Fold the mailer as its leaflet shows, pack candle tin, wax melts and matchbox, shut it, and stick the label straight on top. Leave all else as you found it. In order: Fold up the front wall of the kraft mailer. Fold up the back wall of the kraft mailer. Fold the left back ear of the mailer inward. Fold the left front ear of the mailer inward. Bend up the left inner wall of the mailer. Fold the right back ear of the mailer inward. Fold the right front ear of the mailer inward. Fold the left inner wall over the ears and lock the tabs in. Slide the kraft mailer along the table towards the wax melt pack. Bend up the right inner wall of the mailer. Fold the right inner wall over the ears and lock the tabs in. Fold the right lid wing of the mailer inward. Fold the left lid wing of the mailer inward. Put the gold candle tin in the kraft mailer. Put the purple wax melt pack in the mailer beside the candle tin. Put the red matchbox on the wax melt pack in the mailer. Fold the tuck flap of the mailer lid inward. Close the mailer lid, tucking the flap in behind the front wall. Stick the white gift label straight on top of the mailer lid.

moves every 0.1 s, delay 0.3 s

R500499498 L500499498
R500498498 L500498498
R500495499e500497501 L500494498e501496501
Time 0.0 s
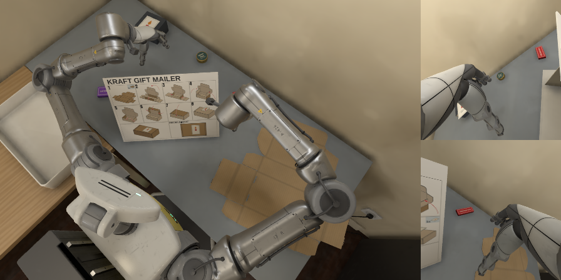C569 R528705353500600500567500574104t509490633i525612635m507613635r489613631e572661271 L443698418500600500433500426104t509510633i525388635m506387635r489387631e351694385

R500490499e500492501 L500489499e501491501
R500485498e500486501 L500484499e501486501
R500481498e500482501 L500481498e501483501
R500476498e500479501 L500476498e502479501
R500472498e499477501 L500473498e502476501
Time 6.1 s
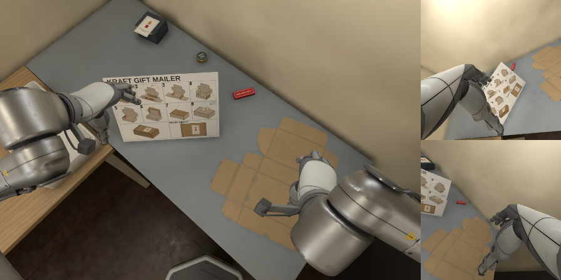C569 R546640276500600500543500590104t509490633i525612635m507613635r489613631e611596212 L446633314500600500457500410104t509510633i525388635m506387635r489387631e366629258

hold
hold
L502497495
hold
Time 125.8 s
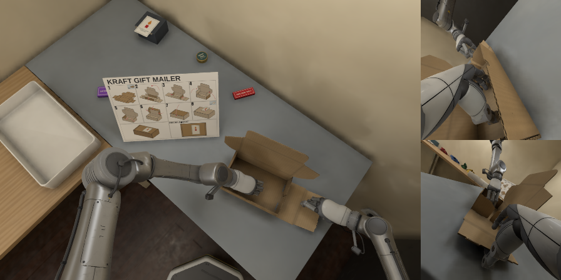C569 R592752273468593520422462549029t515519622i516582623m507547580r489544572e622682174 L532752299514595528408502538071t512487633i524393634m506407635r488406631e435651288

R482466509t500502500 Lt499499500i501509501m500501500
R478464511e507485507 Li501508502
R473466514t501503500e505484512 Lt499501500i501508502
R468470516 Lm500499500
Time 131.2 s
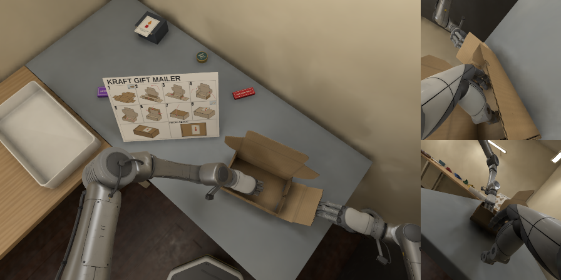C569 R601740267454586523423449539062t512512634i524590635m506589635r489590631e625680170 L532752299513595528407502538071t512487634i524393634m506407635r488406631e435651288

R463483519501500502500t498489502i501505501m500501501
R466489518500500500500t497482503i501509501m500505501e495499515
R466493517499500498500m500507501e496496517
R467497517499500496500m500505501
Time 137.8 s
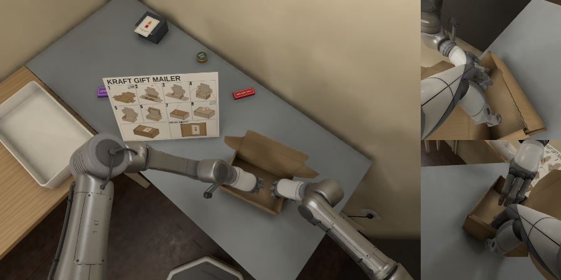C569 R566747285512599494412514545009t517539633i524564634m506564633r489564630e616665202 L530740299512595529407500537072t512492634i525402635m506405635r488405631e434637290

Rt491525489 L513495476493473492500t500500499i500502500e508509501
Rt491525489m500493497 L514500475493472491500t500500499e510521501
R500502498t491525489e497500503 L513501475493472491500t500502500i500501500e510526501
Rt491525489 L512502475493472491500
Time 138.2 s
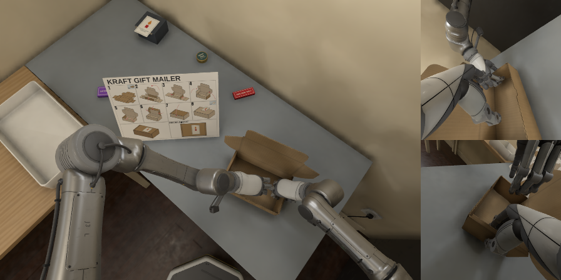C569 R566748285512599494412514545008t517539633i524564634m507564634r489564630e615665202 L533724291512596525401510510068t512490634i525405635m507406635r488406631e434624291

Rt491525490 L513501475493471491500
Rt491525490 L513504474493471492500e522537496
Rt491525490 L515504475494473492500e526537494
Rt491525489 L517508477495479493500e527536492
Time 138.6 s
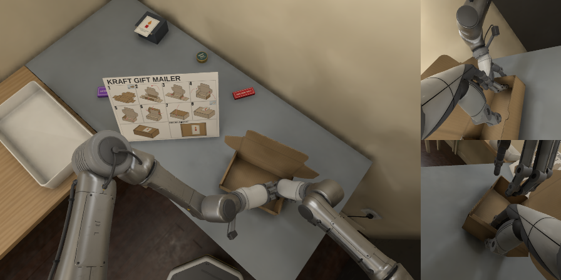C569 R567748285512599494412514545008t517540633i524564634m507564633r489564630e615665203 L539724282514597521405520474069t512492634i525406635m506407636r488406631e438632291

Rt490525489 L519512479497485495500e527534491
Rt491525489 L519516484499492498500e526529490
Rt491525489 L517517488500497499500e521520492
Rt491525489 L511511493
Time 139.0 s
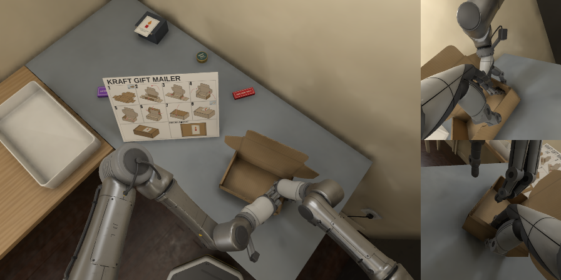C569 R567748285512599494412514545008t517540633i524564634m507564634r489564630e615665203 L545726272518597518424525440069t512492634i525406635m506407636r488406631e447647289

Rt490525489
Rt490524489m499493497r500498499
Rt490524489
Rt490525489i499486495
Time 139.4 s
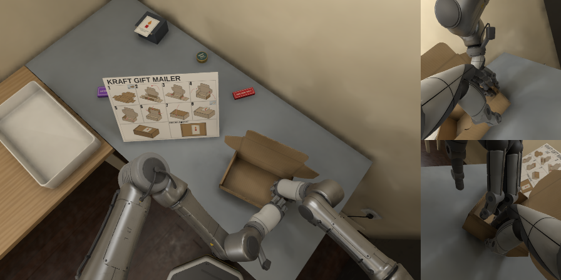C569 R567748285512599494412514545007t517540633i524564634m507564634r489564630e615665203 L552733267519597518430526434069t512492634i525406635m506407636r488406631e455656286

Rt491525489
Rt491525489 L499499500
Rt490524489 L499499501
Rt490524489i497487495
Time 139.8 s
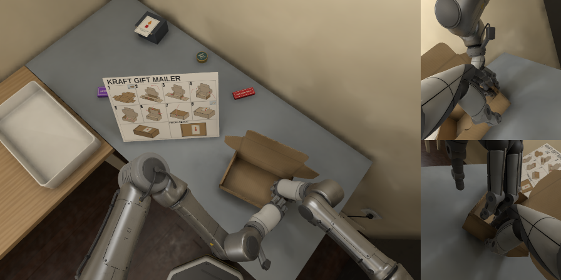C569 R567748285512599494412514545007t517540632i525564634m507564633r489564630e615665203 L552733267519597518430526434069t512492634i525406635m506407636r488406631e456656286

Rt490524489
Rt491524489
Rt490524490
Rt490524490i498486495 L499503500
Rt490524490 L499508501
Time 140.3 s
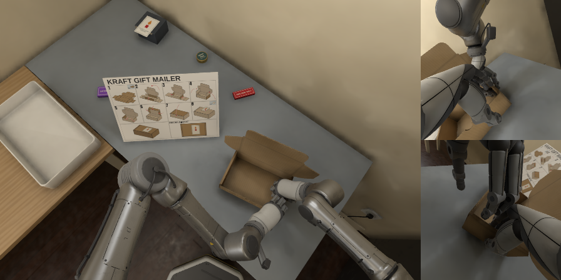C569 R567748285512599494412514545007t517540632i525564634m507564633r489564629e615665202 L552733268519597518430526434069t512492634i525406635m506407636r488406631e455656286

Rt490524490 L498511501
Rt491524489i497487495 L498511500
Rt491525489 L498511500
R499502499t491524489 L497513500
R498503499t490524490i498487495 L497516501e501506498
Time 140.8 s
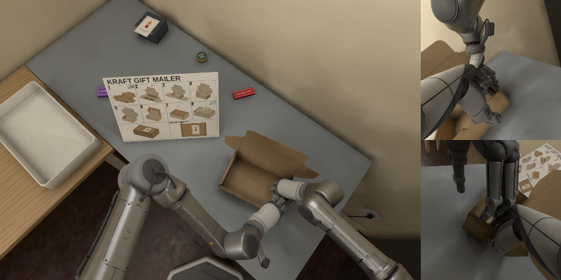C569 R567748285512599494412514545007t517540632i526563635m507564633r489563629e615665203 L551735268519597518430526434069t512492634i525406635m506407636r488406631e455658285

R498504499t490523490 L497519502i501503501
Rt490523490 L497521503
R498505500t490523490 L497524504i501506502
Rt490523490 L498524505i501508502
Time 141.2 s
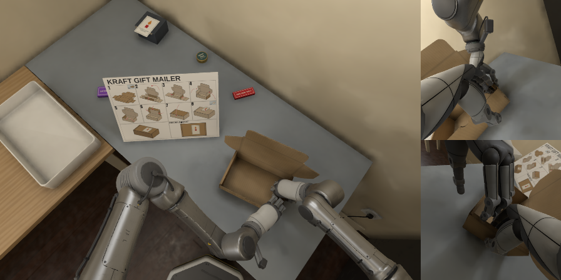C569 R567748284513599494412514545005t517541632i525562634m507563633r489563629e615665203 L551737268522596519430529435070t512492634i524403634m506407636r488406631e454660284

R498503500t490523490m500494497 Li500511502
Rt490523490r500499500 L500515503i499518502
Rt490523490 L501507502i498522502
Rt490523490 L502500501i498525502e510486504
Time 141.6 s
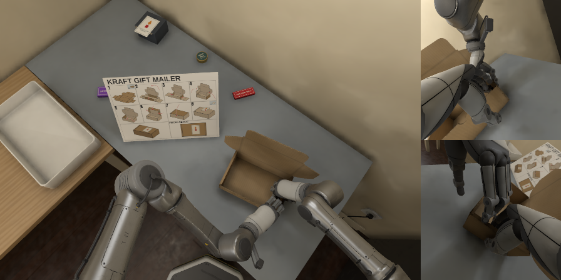C569 R567749284513599494412514545005t517541632i525562634m507562633r489563629e615666203 L550739268525595521431533436075t512492634i526395634m506407636r488406631e452663283

R498501499t490523490r500499500 L502494500i498526502
R498499499t495512496i499494498m500497499 L501489498i497525501
R498497499t500499500i500499500m500499500r500500499 L499484497i498521499
R498495499i500501500m500501500r500501500 L498481498
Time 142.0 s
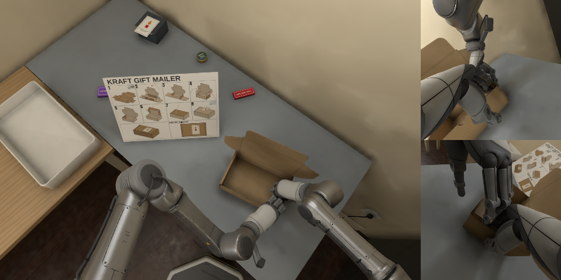C569 R567749284512599494412514545004t517541632i525562634m507562633r489562629e615666203 L551739269523595521431531435073t512492634i526397635m506407636r488406631e453662284

R498494499 L499479499i500494500e503482505
R499494499t500500499i500501500m500501500r500502500 L499484498i501486501
R500495499i500501500m500501500r500502500 Li501486500
R500496499t499496500i500505500m500505500r500505500 L500498499
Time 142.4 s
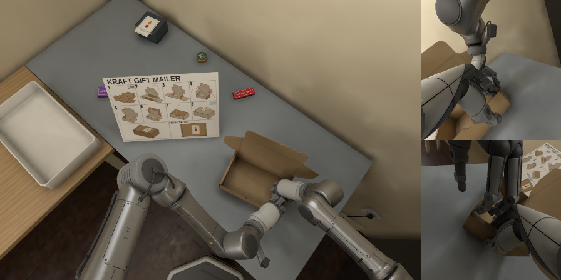C569 R567748285512599494412514545008t517539632i526563635m507563633r489563629e615665202 L551733269520596518430527434061t512492634i524423635m506407636r488406631e454657286

Rt498489502i500510500m500510501r500509501 Li500496500
Rr500508502
Ri499505501r500506502
Rm499502501
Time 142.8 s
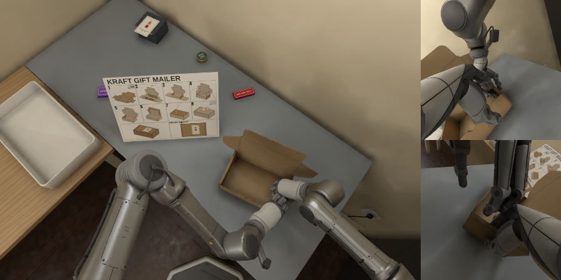C569 R567746285512599494412514545011t517538632i526565635m507565633r489566629e616664202 L551729268519597518430526434068t512491634i525408635m506407636r488406631e455653286

hold
R499499498t500499501
hold
R499499498i500501500r500501500
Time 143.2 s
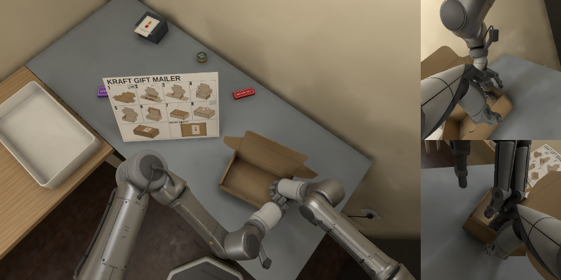C569 R567746285512599494412514545030t515528634i525574636m507575635r489574631e616664202 L551729268519597518430526434069t512491634i525406636m506407636r488406631e455653286

hold
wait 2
R500483499t500497500i500502500m500502500r500502500 L485487506501504501500
R500466498t500499500i500501500m500501500r500501500 L472476513502508503500e468468511
R501456497t499496500i500504500m500504500r500504500 L471478520504517505500e464458511
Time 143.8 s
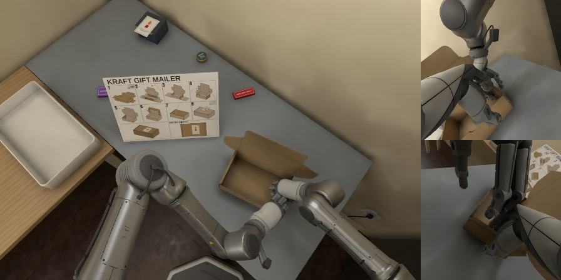C569 R566746284512599494412514545032t515527635i525575636m506575635r489575631e616664202 L551729268519597518430526434069t512491634i525406636m506407636r488406631e455653286

R506457494t499494499i500506499m500506500r500506500 L478489522506525507500e470457508
R524462488503503503500t499491499i500509499m500509500r500509500 L484496525507529509500
R541469484507507507500t498490500i500510500m500510500r500510500 L487498525508530510500
R544481488512512512500t499493500 L489498524508530510500
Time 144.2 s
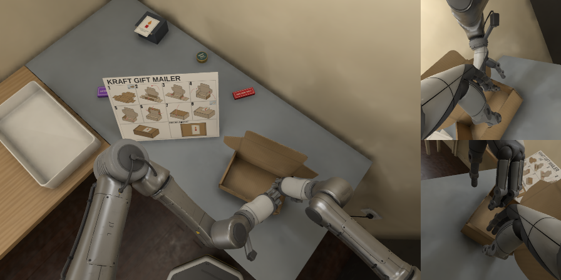C569 R567733283513599494412514545037t514524635i525578636m506578635r489578631e620658201 L543722274517597519418525448069t512491634i525406636m506407636r488406631e445643290

R539491497517516515500 L489499523507530509500
R533498504520518517500e514518453 L487500524507530509500
R530500507521519518500 L486503525507529509500
R528501508521519518500 L488513524506526509500
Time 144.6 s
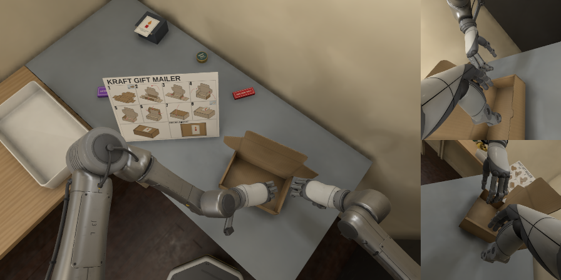C569 R581722280501600506417497556058t513514634i525588635m506588635r489589631e631653187 L537722285513596524402516489069t512491634i525406636m506407636r488406631e437629291

R527502507522519518500 L491526521505522507500
R528503508522519518500 L496539514503514504500
R526503509521520517500 L499547508
R521504512520519517500 L500546504
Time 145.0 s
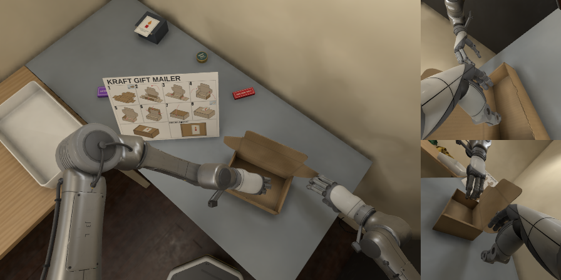C569 R592721284482592536439461569059t512513634i525589636m506589635r489589631e635661169 L532725295511595528404503529069t512491634i525406636m506407636r488406631e435622291

R514505516519517515500 L500540503
R500507520513512510500 L500529503
R487505522 L499520502
R486502516 L499515503
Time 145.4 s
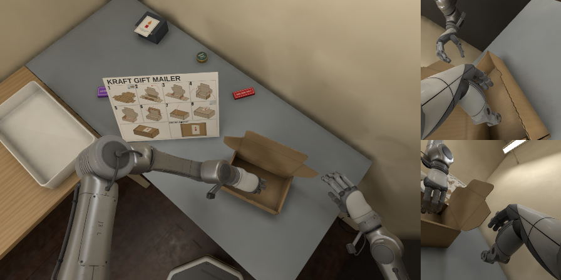C569 R601721290475574562466433566059t512513634i525589636m506589635r489589631e628682157 L532742298511595528407500537069t512491634i525406636m506407636r488406631e437638290

R493501506500501500500 L499514502
L499511501
hold
hold
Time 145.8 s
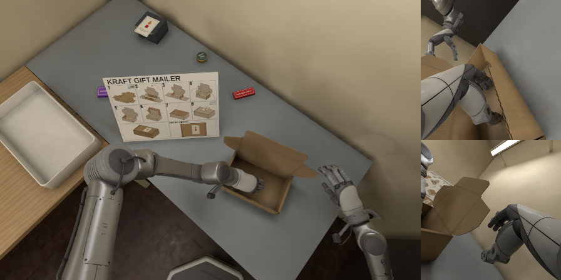C569 R599723298475564572479424561059t512513634i525589636m506589635r489589631e616695160 L533751300512595528407501537068t512491634i525407635m506407636r488406631e437649288

Li502499500
hold
hold
Li501499501
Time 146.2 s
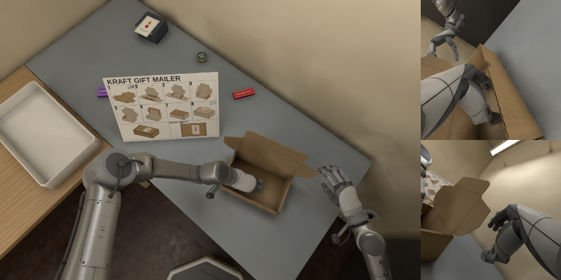C569 R599723298476564573480423561059t512513634i525589636m506589635r489589631e616695161 L533752299514595527407503537068t512491634i524407635m506407636r488406631e435652287

R501499501
Li501498501
hold
hold
R492500498
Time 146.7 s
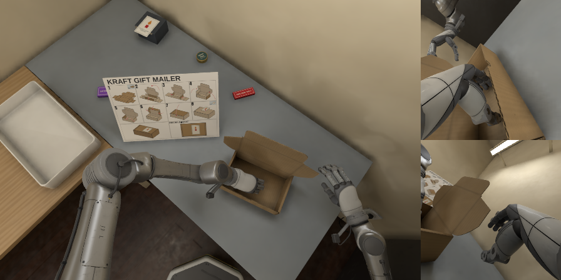C569 R599723298476564573480423561059t512513634i525589636m506589635r489589631e616695161 L533752300515595527407504537068t512491634i525407635m506407636r488406631e435652287

R485500494 Li502498502
R483500487500499500500
R485500481
R485502478 L499510500
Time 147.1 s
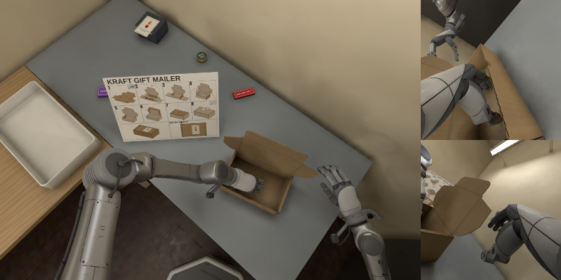C569 R598723298476564573480423561059t512513634i525589636m506589635r489589631e616695161 L533752300515595527407504537068t512491634i525407635m506407636r488406631e435652287

R483503480500500500500 Li501497500
R479502485500501500500e519476499
R477499490500503500500i501500500e520471509
R475497495500507500500e519466519 Li502496500
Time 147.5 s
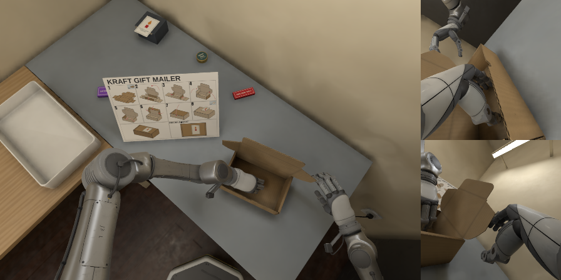C569 R592723291475564572479423561059t512513634i524589636m506589635r489589631e621691155 L533751300515595527407504537068t512491634i525407636m506407636r488406631e435652287

R475497497500512500500i502501500e514470525
R475498500500516499500e504484527 Li502496500
R474499503499517499500e494500526
R473498508499517499500i501502500
